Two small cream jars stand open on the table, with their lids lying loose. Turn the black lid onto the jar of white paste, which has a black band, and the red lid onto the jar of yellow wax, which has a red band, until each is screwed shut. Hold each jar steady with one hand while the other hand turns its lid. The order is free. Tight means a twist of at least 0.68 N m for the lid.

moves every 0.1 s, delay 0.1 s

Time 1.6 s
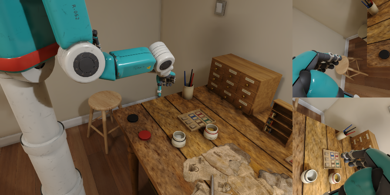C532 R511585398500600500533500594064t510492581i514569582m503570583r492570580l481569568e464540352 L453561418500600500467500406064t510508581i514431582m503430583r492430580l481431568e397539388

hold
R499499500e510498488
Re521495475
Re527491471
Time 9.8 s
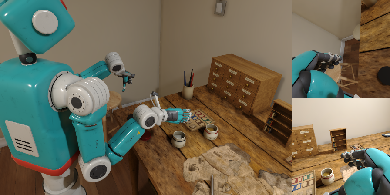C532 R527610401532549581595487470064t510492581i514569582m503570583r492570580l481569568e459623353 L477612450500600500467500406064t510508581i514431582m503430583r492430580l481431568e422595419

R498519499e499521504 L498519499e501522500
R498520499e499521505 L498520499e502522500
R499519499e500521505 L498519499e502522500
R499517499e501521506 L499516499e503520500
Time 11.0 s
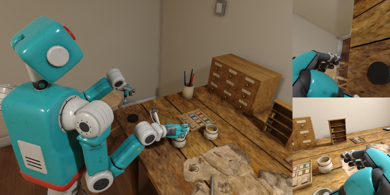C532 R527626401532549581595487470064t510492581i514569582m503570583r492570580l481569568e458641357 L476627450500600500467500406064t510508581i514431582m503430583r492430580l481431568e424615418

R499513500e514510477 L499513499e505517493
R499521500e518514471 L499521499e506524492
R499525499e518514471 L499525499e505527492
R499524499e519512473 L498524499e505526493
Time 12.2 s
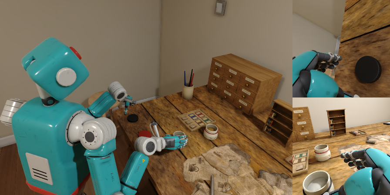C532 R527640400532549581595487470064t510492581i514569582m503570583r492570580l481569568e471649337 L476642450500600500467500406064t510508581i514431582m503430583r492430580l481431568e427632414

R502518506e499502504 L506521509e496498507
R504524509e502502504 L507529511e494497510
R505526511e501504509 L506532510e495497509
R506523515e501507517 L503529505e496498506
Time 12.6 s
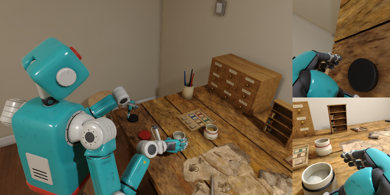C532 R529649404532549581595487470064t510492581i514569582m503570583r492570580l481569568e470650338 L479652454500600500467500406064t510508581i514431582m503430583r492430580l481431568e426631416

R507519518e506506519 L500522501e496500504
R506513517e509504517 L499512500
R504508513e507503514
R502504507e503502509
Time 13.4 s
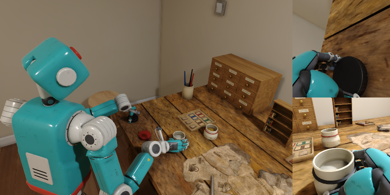C532 R533657412532549581595487470059t510497582i514565583m503566583r492566580l481566569e472652347 L480660455500600500467500406059t510503582i514435583m503435583r492434580l481434569e424631418

Rt500499500i500496500m500495500r500495500 Lt500496500i500504500m500505500r500505500
Rt500499500i500501500m500498500r500495500l500497501 Lt500501500i500499500m500505500r500505500l500503501
Rt500511501i500496501r500496500l500496502 Lt500501500m500505500r500505500l501504501
Rt501521500i500492500m500497500 Lt500490501i500504501m500501500l500504501
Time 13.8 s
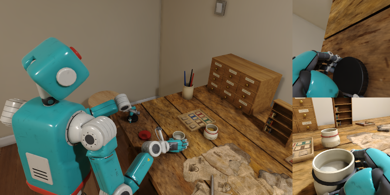C532 R533657412532549581595487470057t510496582i514563583m503562583r492560580l482562571e472652347 L480660455500600500467500406055t510502582i514437583m503439583r492440580l481438571e424632418

Rt501527499i500487501m500494500r500497500 Lt500479500i500510501m500502500
Ri500488500m500493500r500495500 Lt501473498i500513501m500504500
Ri499487500 Lt501477498i499513500m500507500
Rt500524498m500492500 Lm500508500r500504500
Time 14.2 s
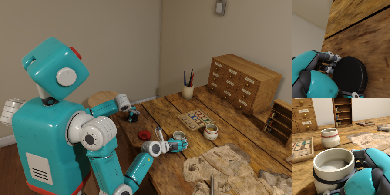C532 R533657412532549581595487470053t510499582i514562583m502562583r491561580l482560572e473652347 L480660455500600500467500406051t510498583i514437583m502438583r492442580l481442572e424632418

Rm500493500r501495500
Ri500488500
hold
R499498499
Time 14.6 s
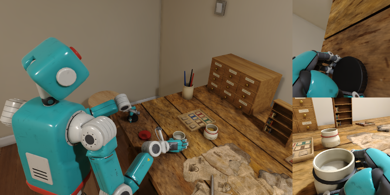C532 R533657412532549581595487470053t510499582i514561583m502562583r492561580l482560572e473652347 L480660455500600500467500406051t511498583i514437583m502438583r491443580l481442572e424631418

R498490500 L498497499
R496482502 L498493499
R485481510500499499500 L498490499e499494506
R472485519500496499500e496504512 L499489499e499493508
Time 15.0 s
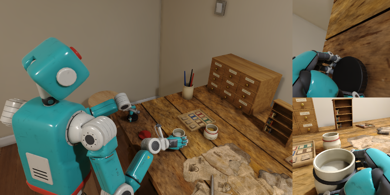C532 R531652413532549581595487470053t510499582i514561583m502562583r492561580l482559572e474652347 L480658455500600500467500406051t511498583i514437583m502438583r491443580l481442572e424631418

R463492527500494500500e498503512 L498487500t499478497m501508499e500492508
R459497530501493500500e500502512 L499485499e500491508
R457499531501492500500e500502514 L499483499501499500500e500489508
R457500531500491500500e502502517 L498481499501498500500e501488508
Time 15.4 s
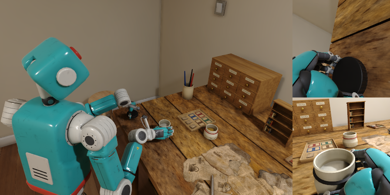C532 R516650425525548584597487479053t510499582i514561583m502562583r492561580l482559572e472654351 L480652455500600500467500405051t510499582i514438583m502438583r491443580l481442572e424628421

R457500531500491500500e504502520 L498480499500497500500e501486508
R457500531500491500500e503501523 L499480498e502485508
R457499531500491500500e504500527 L499481498500498500500e502485507
R458501530500492500500e505498528 L499483497e502486506
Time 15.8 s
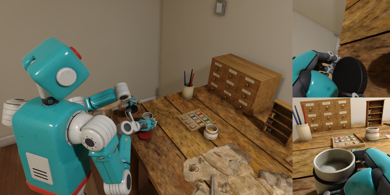C532 R497650439514548586599487492053t510499582i514561583m502562583r492561580l482559572e473654359 L480644455500600500470500404051t510499582i514438583m502438583r491443580l481442572e424623425

R465507525500494500500e502498524 L500485496e502488504
R474514518500496500500e501498517 L501488495e502490502
R485516509e501499509 L502493493e503493501
R495515502e501499502 L502497492e503495500
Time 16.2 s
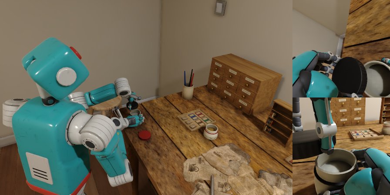C532 R484654449507548587599487499053t510499582i514561583m502562583r492560580l482559572e473654368 L481639453500600500471500404051t509499582i514438583m502438583r491443580l481442572e424618427

R499509499 L502499493e502496499
Rt499524498m501493499l500499500 L501501494e501497500
Lt502478498r501503500
hold
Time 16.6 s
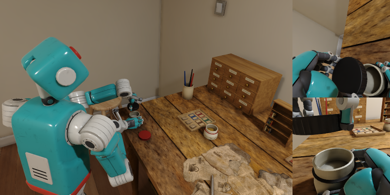C532 R483657450507548587599486499053t511499582i515562583m503562583r492560580l483559572e474654368 L482639451500600500471500404051t509499582i514438583m502438583r491443580l481442572e425616427

hold
L500504498
L502514495
L503519495
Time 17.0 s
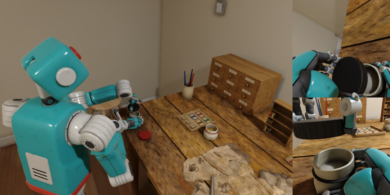C532 R483657450507548587599486499053t511499582i515561583m503562583r492560580l483559572e474654369 L483640450500600500471500404051t510499582i514438583m502439582r492443580l481442572e425617426

Rt497524498r500495501l497499501 L501519497
L499516499
L498512499
L498510499
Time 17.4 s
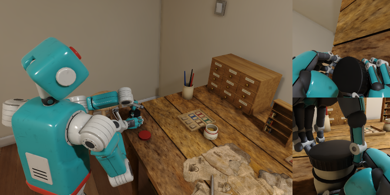C532 R483657450507548587599486499053t511499582i515561583m503562583r492561580l483559572e474654369 L484648449500600500471500404051t510499582i514438583m502439582r492443580l481442572e425620425

L498508499
L499505500
L499501500
L498500499499510500500m501505500
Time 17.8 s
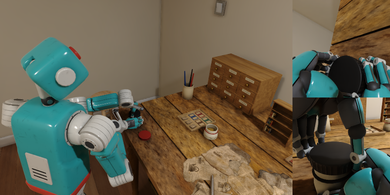C532 R483657450507548587599486499053t511499582i514562583m503562583r492560580l483559572e474654369 L483650449500600501471500404050t510498582i514438583m503440582r492443580l481442572e425621424

L498500499499528500500
Rm501493500r501495500l496500500 L498501499500542500500
L498501499500546500500
L498500499500547500500
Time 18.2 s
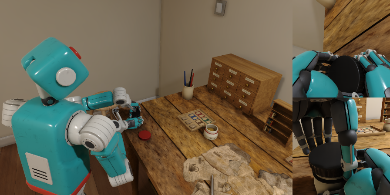C532 R483657450507548587599486499053t511499582i514561583m503562583r492561580l483559572e474654369 L483650449499600500433499426049t510498582i514438583m503440583r492443580l481442572e419623428

L498501499500547500500
L498502499500547499500
L498501500500546500500
L498501499500536500500
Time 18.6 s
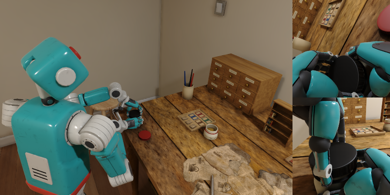C532 R483657449507548587599486499053t511499582i515561583m504562583r492561580l483559572e474654369 L483651449500600500401500487049t510498582i514438583m503440583r491443580l481442572e415622431

L499501498500518499500
Rr501495500l495500500 Lt499479498i500515501m500505500
hold
hold
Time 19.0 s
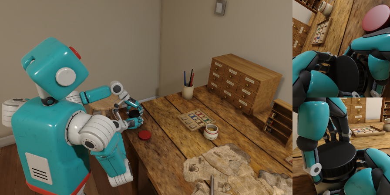C532 R483657449507548587599486499053t511499582i514561583m504562583r492561580l483559572e474654368 L483650450501600501401501511050t511498582i512437583m503440583r491443580l481442572e417619431

L499499499500500500500t497479498
hold
hold
hold
Rl494500500 L499499499500500500500
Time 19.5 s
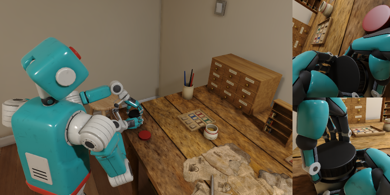C532 R483657449507548587599486499053t511499582i514561583m504562583r492561580l483559572e474654369 L483650450501600501401501511050t510498582i513438583m503440583r491443580l481442572e417619431

hold
hold
Lt498478498i501514500
Lt499484500i501510501m500503500
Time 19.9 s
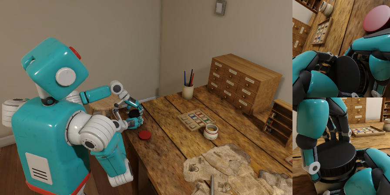C532 R483657450507549587599486499053t511499582i514561583m504562583r492561580l483559572e474654369 L483650450501600501401501511050t510498582i513438583m503440583r491443580l481442572e418619431

Lt500496500i500503500m500501500r500501500
Lt500501500i499499500m500499500r500499500l500499500
Lt500503500i499496500m500496500r500496500l500497499
Lt500505500i499496500m500494500r500493500l500495498
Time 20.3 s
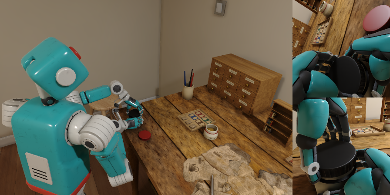C532 R483657450508549587599486499053t511499582i514561583m504562583r492561580l483559572e474654369 L483650450501600501401501511053t510500582i513437583m503439583r491442580l481441572e418619431

Lt500506500i500494499m500494500r500491500l500492497
Lt500504500i501496499r500493500
Li501499500
L499498499500499500500i501502501
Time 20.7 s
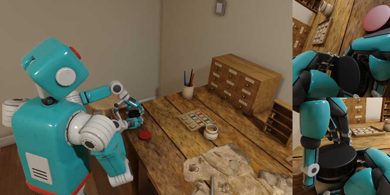C532 R483657450507549587599486499053t511499582i515561583m504562583r493561580l483560572e474654369 L483650450501600501401501511064t510506582i513430582m503433583r491433581l481433569e418619431

Rt498523498m499493499l493500500 L499494498499494501500t500499500
L498491498499485502500e494493506
L498492498500469501500e489491510
L499495498500455501500
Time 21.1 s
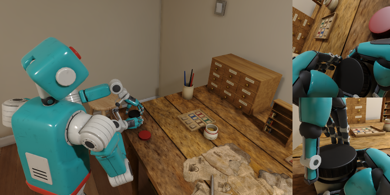C532 R483657450507549587599486499053t511499582i514561583m503562582r492561580l483560572e474654369 L483648449499600500400499494063t510505582i514432583m503433583r491432581l481433568e416618432

L500496498500448500500
L500497498500447499500e511488499
L500499498500447499500e518480496
L500502499501450499500
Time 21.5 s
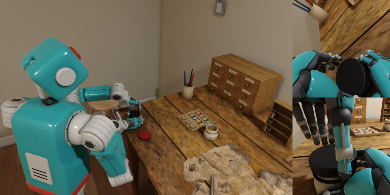C532 R483657450507549587599486499053t511499582i514561583m503562582r492561580l483560572e474654369 L483647449499600499431499427063t510505582i514432583m503433583r491432581l481433568e416615433

L500505499501464499500
L499508498500480500500e513501491
L499506499500491500500
L499503499
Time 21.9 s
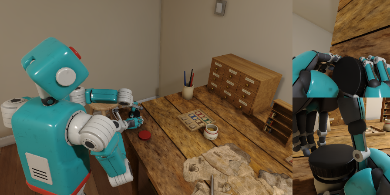C532 R483657450507549587599486499053t511499582i514561583m503562582r492560580l483560572e474654369 L483649449499600500470500404063t510505582i514432583m503433583r491432581l481433568e424612429

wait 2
Li499500500l500501500
Rm501493500l492500499 Lt500494501m500504500r500504500l501504502
Ll500502501
Lt500495500m500504500r500504500
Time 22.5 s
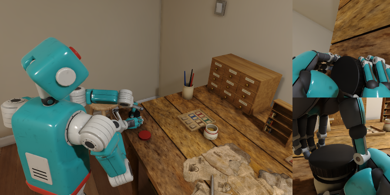C532 R483657450507549587599486499053t511499582i514561583m503562582r492560580l483560572e474654369 L483650449499600500471500404061t510503582i514431582m503434583r491434581l482435569e424612429

Lt500497500m500499500r500504500l500503502
Lt500498500r500504500l500505502
Lt500496500r500504500
Lr500504500l500503501
Lt500501500r500498500l500502500
Lt500492500i500506502m500502500l500496499
Lt501483499i500510503m500505500
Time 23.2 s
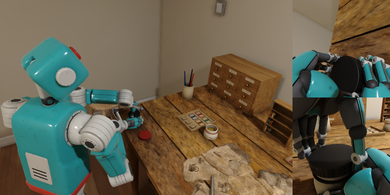C532 R483657450507549587599486499053t511499582i514561583m504562583r492560580l483560572e474654369 L483650449499600500471500404057t510498582i513430582m503434583r491439581l482442572e424612429

Lt501477498i500512503m500506500r501502500
Lt501479498
L499500500500512500500t501478497i500513503m500507500l500501501
Rl491501499 L498500499499531500500r500502500
L498500499499543500500
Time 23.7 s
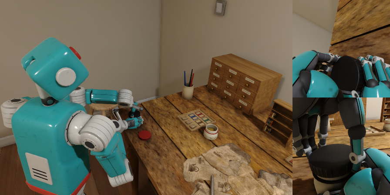C532 R483657449507549587599486499053t511499582i514561583m504562583r492560580l483560572e474654369 L483650449499600500465500406053t510496583i514432583m502436583r492439581l481437570e423612430

L498500499500546500500r500502500
L498500499500547500500
L499500499500547500500
L499500499500547500500
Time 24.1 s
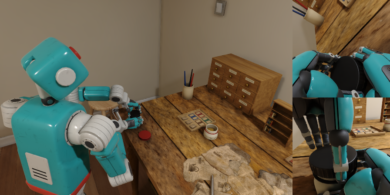C532 R483657450507549587599486499053t511499582i514561583m503562583r492560580l483560572e474654369 L483650449499600500415499448052t511496583i514433583m502436583r492440580l482439571e414613435

L498500499500547500500t499478497i499511502m501506500
L499500498500535500500t499489499i500505501m501503500r500501500e512496495
L500500498500517500500t500501500i500499500m500499500r500499500
L499500498500505500500t500502500i501498499m500497500r500497500l500498499
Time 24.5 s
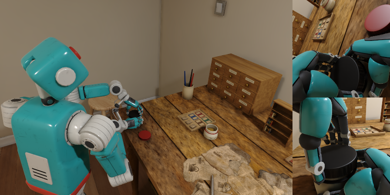C532 R483657450508549587599486499053t511499582i514561583m503562583r492560580l483560572e474654369 L482650449499600500400499507052t510497582i513433583m502436583r491440580l482439571e416613434

Lt500503500m500495500r500495500l500496498
Lm500497500
Lm500499500
L499496499500496500500m500501500
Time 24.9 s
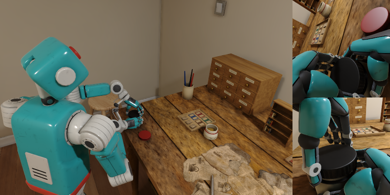C532 R483657450507549587599486499053t511499582i514561583m504562583r492560580l482560572e474654369 L483650449499600499401499512059t511501582i513432582m502432583r491435581l482438571e416612434

L499490499500490500500
L499488499501477500500
L499492499501461501500t500501500r500499500l499497499
L500497498500451500500t500504500i500499500r500497500l500496498
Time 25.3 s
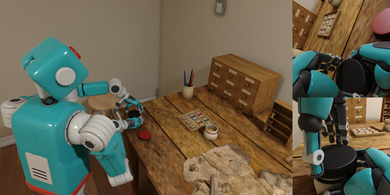C532 R483657450507549587599486499053t510499582i515561583m504562583r492560580l482560572e474654369 L482647449499600500401499486058t511501582i514433583m502433583r491435580l482437570e414610435

L501499498500447499500
L501500499500446499500t499503500l500498499e518495492
L501502499501446500500
Rt499523499i500488501l490500499 L500505499501457500500
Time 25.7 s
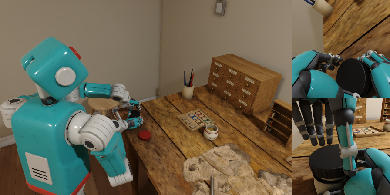C532 R483657450507549587599486499053t510499582i515561583m504562583r492560580l482560572e474654369 L483647449499600499439499421063t510505582i514433583m502433583r491432581l482433569e417608434

L499508498500472499500
L499508499500486499500
L499505499l500501500
Lt500496500i500499500m501504500r500504500l500504502
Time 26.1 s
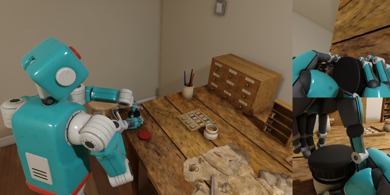C532 R483657450507548587599486499053t510498582i515561583m504562583r493560580l482560572e474654369 L483650449499600500471500404063t510505582i514432582m502433583r491432581l482433569e424609430

L499500499500500500500l500502501
Rt500524499i499489500m499494500l490502499 L499500499m500504500r500504500
Lt500497500m500499500r500504500l500502501
Lt500496500m500499500r500504500
Lr500504500l500503501
Lt500496500r500504500l500504501
Lt500496500i500503501m500501500r500498500l500499500
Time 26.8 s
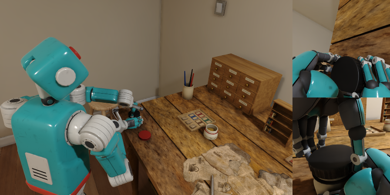C532 R483657450507549587599486499053t511498582i515561583m503562583r493560580l482560572e474654369 L483650449499600500471500404056t510498582i514431582m503434583r491439580l482438571e424609429

Lt501487500i500508502m500504500
Lt501479498i499512503m500506500r501499500
L499500499500512500500t501478497m500506500r501502500
L499500499500531500500t501478497i499512502m500508500l500501501
L498500499499543500500r500503500
